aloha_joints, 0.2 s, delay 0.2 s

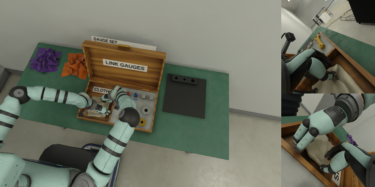R joints 101 44 -129 83 -11 36 72, 498 -120 47, 0 0 -100, 0 100 0, 25, tips 13 20 104, 18 57 106, 4 58 105. L joints 94 21 -103 84 115 -28 -13, 416 -119 47, 0 0 -100, 0 100 0, 25, tips 12 -20 104, 18 -58 105, 3 -58 105. Torso joints 297. Base. Camera 199 -409 1107, 35 7 -93, 20 -98 0
[1.646, 0.361, -1.797, 1.466, 2.016, -0.489, -0.225, 0.31, 0.012, -0.020, 0.104, 0.018, -0.058, 0.105, 0.003, -0.058, 0.105, 1.768, 0.761, -2.255, 1.445, -0.189, 0.636, 1.258, 0.31, 0.013, 0.020, 0.104, 0.018, 0.057, 0.106, 0.004, 0.058, 0.105, 0.297, 0.000, 0.000, 0.000]

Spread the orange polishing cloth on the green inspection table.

[1.453, 0.381, -1.544, 1.471, 1.792, -0.739, -0.075, 0.31, 0.012, -0.020, 0.104, 0.018, -0.058, 0.105, 0.004, -0.058, 0.105, 1.770, 0.762, -2.255, 1.447, -0.189, 0.635, 1.259, 0.31, 0.013, 0.021, 0.104, 0.018, 0.057, 0.106, 0.004, 0.058, 0.105, 0.297, 0.000, 0.000, 0.000]
